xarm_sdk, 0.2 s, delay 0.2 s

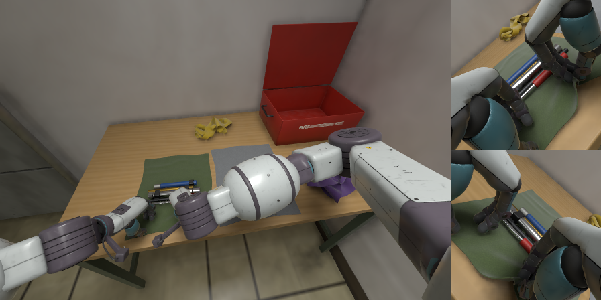R 501 65 820, 3 1 -100, 96 29 3, 0, tips 21 53 151, 29 70 153, 6 67 152. L 500 198 823, 6 -3 -100, -92 39 -7, 26, tips 22 -35 153, 30 -81 154, 6 -81 154. Base. Head -12 45. Camera 206 -17 1421, 69 -15 -71, -21 -98 0
right.set_servo_cartesian([501.2, 64.7, 820.3, 178.5, 0.0, 107.0])
right.set_gripper_position(0)
right.move_thumb(21.2, 52.6, 150.7)
right.move_index(29.0, 69.7, 153.3)
right.move_middle(6.2, 67.2, 151.9)
left.set_servo_cartesian([500.1, 198.0, 822.6, -176.1, 0.1, -113.0])
left.set_gripper_position(184)
left.move_thumb(22.3, -34.6, 152.8)
left.move_index(29.6, -80.7, 154.0)
left.move_middle(6.0, -80.9, 154.3)
base.move(0.0, 0.0, 0.0)
head.move(-12.1, 45.0)

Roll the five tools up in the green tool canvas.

right.set_servo_cartesian([501.9, 64.6, 833.6, 178.6, 0.1, 107.0])
right.move_thumb(24.6, 73.2, 141.9)
right.move_index(29.2, 55.0, 147.7)
right.move_middle(6.4, 62.8, 149.8)
left.set_servo_cartesian([497.1, 200.9, 828.1, -175.8, 0.1, -112.9])
left.set_gripper_position(233)
left.move_thumb(21.2, -30.5, 153.8)
left.move_index(29.6, -81.9, 154.8)
left.move_middle(6.0, -82.4, 154.3)
